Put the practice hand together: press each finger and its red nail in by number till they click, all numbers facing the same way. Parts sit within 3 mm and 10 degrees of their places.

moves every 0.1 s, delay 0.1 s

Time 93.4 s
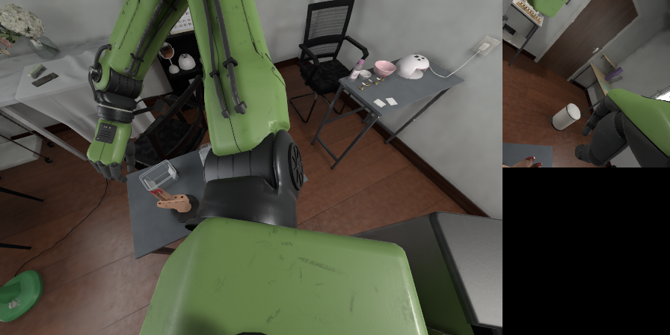C560 R421600297475595482492480402007t515531625i515563626m507544575r490540566e486513347 E418560

R500511515494505495500
R501519524492508493500
R503523530490510492500
R506525534490512491500
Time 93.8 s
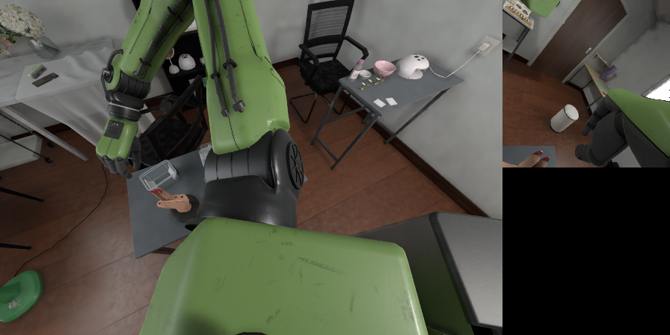C560 R422604303480595476484473405008t515531625i515563626m507544575r490540566e487520350 E418560

R508526537490513491500
R511527539491514492500
R514528541492514492500
R517528541493514493500
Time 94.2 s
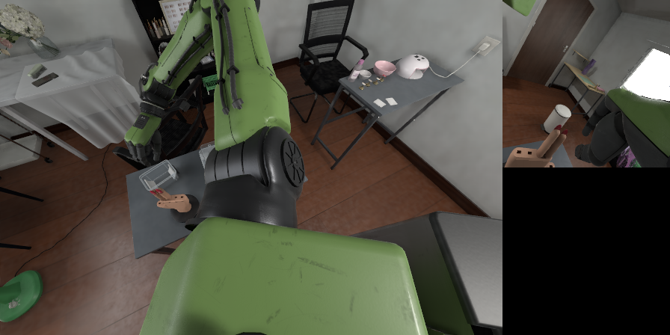C560 R425615319486592464463462416008t515531625i515563626m507544575r490540566e494536356 E418560

R520527541494514493500
R522526540495514494500
R524525539496514494500
R527524537497514494500
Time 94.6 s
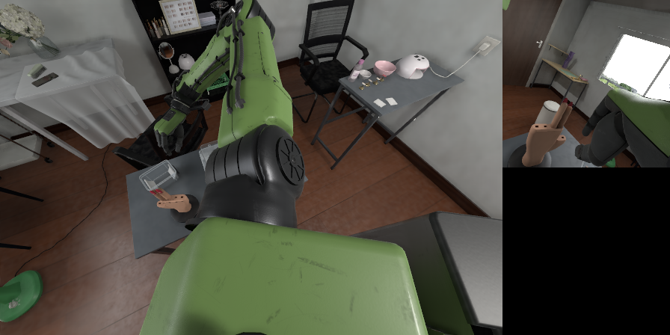C561 R434627336487590458442458430008t515531625i515563626m507544575r490540566e503548358 E418560

R529523536497513494500
R531522535498512495500
R525517526499509496500
R513508512
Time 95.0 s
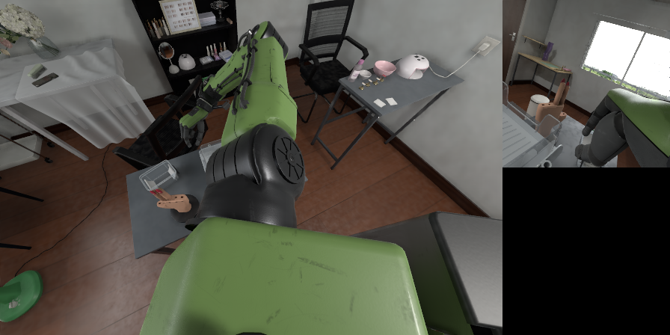C560 R447637352485588456426460445008t515531625i515563626m507544575r490540566e511557357 E418560

R502502502500501499500
hold
R499499499
R501500501
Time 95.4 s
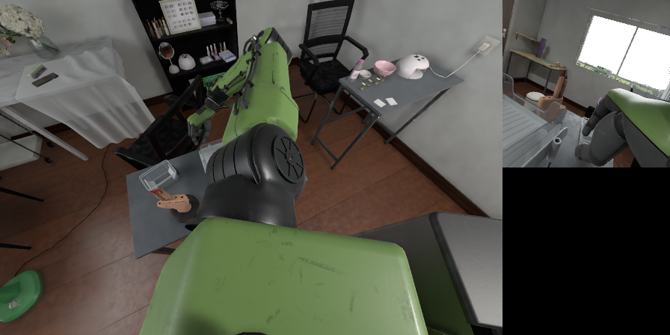C560 R450639355485589456423462449008t515531625i515563626m507544575r490540566e513559357 E418560

R508503507500502499500
R517507513499504498500
R527510519499506496500
R535512523498508495500
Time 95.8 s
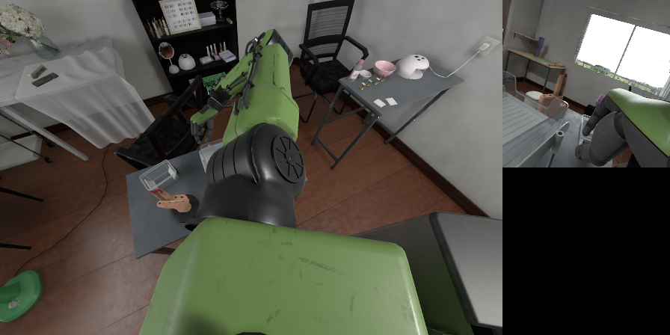C560 R454641358485589456421462451008t515531625i515563626m507544575r490540566e515560357 E418560

R539512525499509495500
R540512524500509496500
R541512522500509496500
R542511520501510495500
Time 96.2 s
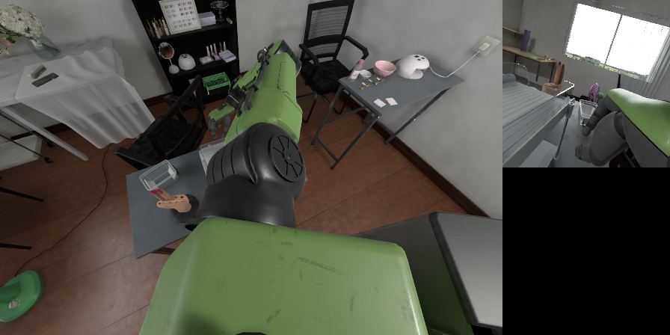C561 R470646369485589456413467462008t515531625i515563626m507544575r490540566e521565355 E418560

R542511519502509496500
R543511518503508496500
R544511517504508497500
R544510515505507497500
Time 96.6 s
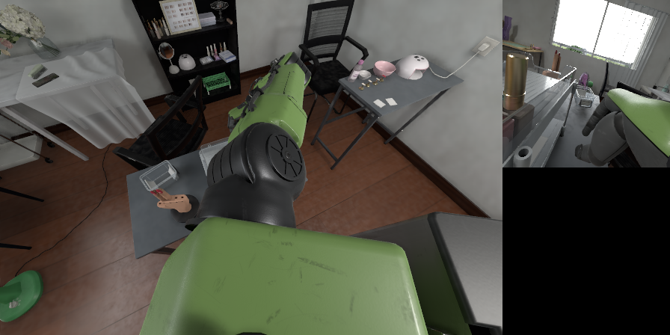C560 R488651377485591461407473474008t515531625i515563626m507544575r490540566e528570352 E418560

R544511512507506497500
R545512509509505498500
R545513506511502500500
R544514503513499501500
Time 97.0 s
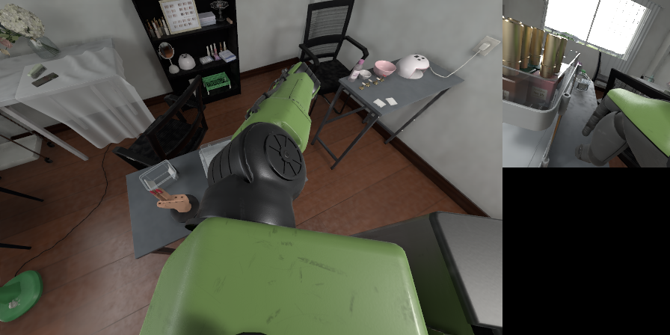C560 R508656383484594471404478481008t515531625i515563626m507544575r490540566e535574348 E418560

R539515499514496501500
R532514495514493502500
R521511494511493503500
R512507495508494502500
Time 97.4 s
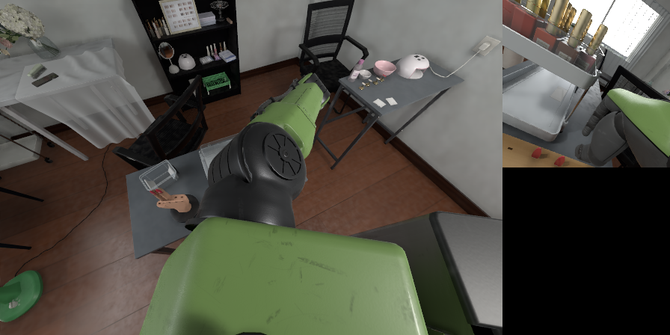C560 R524662384483598489406480471008t515531625i515563626m507544575r490540566e541578344 E418560

R505504497504496501500
hold
hold
R499499500
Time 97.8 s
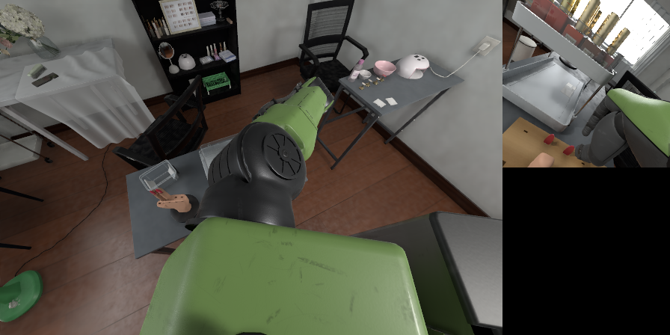C560 R528664383481598495409480465008t515531625i515563626m507544575r490540566e543579342 E418560

hold
hold
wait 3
R497505498501501500500t500504499i501496499m500500499
R494510497502501499500t500508498i501492498m500500498r500500498
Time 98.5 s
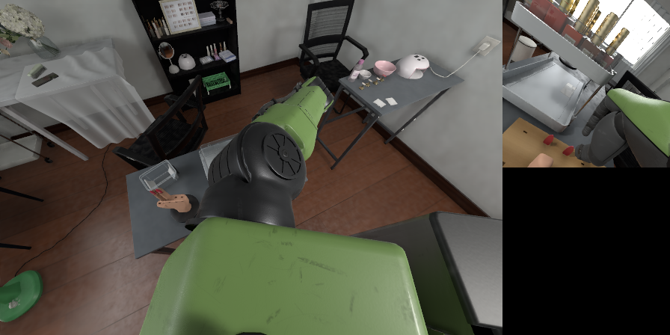C560 R527664383481598495409481465007t515531625i515563626m507544575r490540566e543579343 E418560

R494512497502501499500t500503499i500497499m499500500r500499500
R496512498503502499500t500505499i500495499m500500499r500500499
R497513498504502499500t500497501i500504501m500500501r500500501
R499513499504502498500
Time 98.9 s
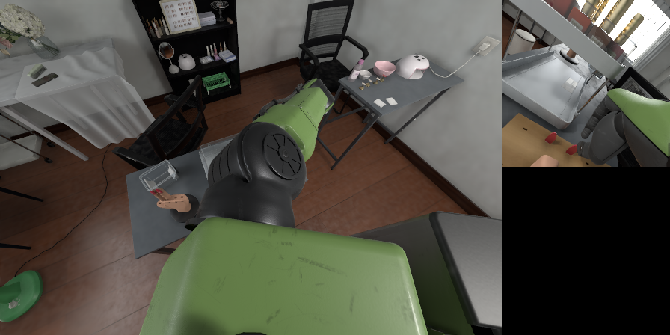C560 R525670382482598499408483466000t515537623i516557624m506544573r490540565e544580342 E418560

R500511499503502499500r500500501
R500508499503502499500
Ri499500500
R500501499
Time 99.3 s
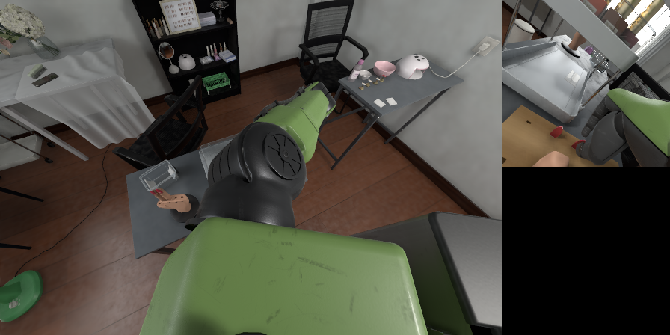C561 R525675382484599504406486468004t515534624i516561625m506544574r490540566e545582341 E418560

hold
hold
Rt500504500i500497500
Ri501496500
R500500500t500504500i501496500
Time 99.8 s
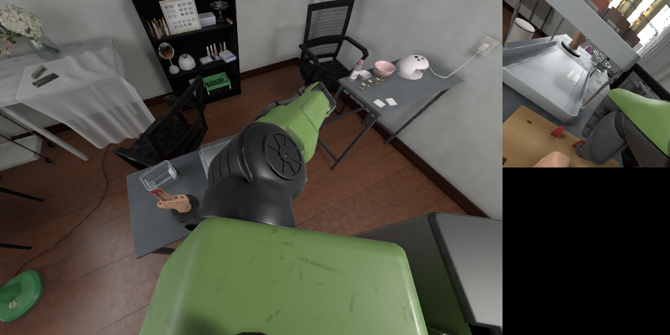C561 R525675381484599504406486468003t515534624i516560625m506544574r490540566e545581340 E418560

Rt500504500i501496500
Rt500504500i500496500
Rt500504500i500496500
Rt500501500
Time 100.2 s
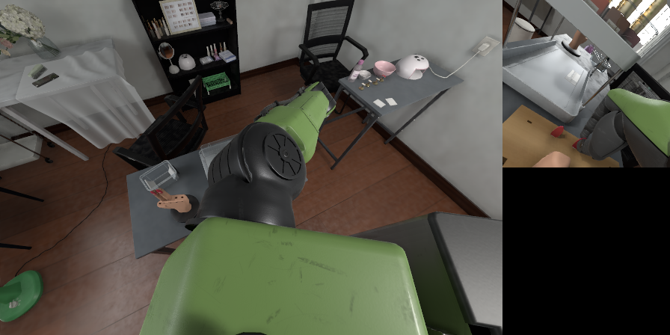C560 R525675381484599504406486468000t515539624i517555626m506544574r490540566e545581341 E418560

Rt500505498i501495498m500500499
Rt501510496i502490496m500500497r500500497
Rt501514494i502487494
Rm500500497r500500497
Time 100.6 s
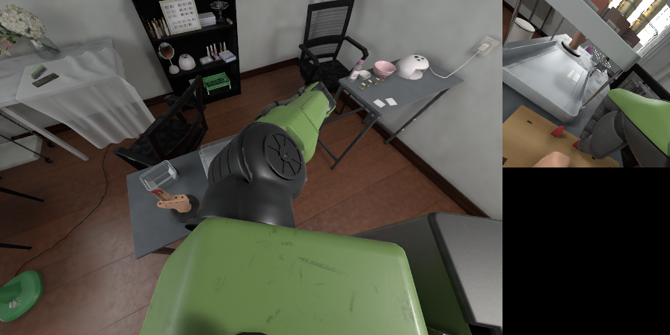C560 R525675382484599504406486468000t515540624i517554625m506544573r490540565e545582341 E418560

Rt501513495m500500497r500500497
Rm500500497
R500499500m500500497r500500497
R500495501498499501500
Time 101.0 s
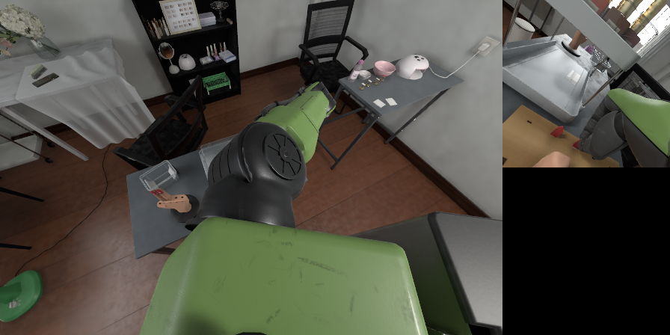C560 R525675382484599504406486468000t515541624i516553625m506544569r490540561e545582341 E418560

R500489502497499501500m500500497r500501497
R500483504495500500500
R498477507492501499500
R496466511490500498500t502513495m500500497r500501498
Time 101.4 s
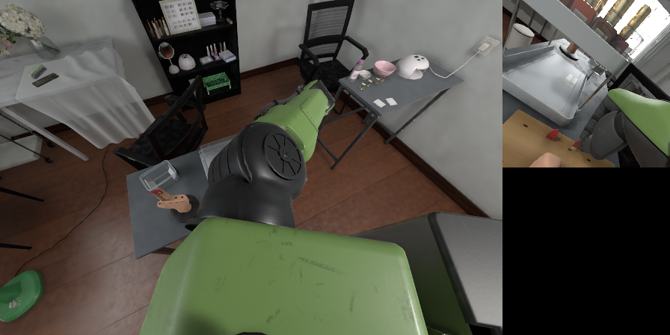C561 R525671382483599500407484468000t515541624i516553625m507544566r490541558e544580342 E418560

R495455515490497498500
R494451518494494499500
R496456519499492500500
R505476518506496501500
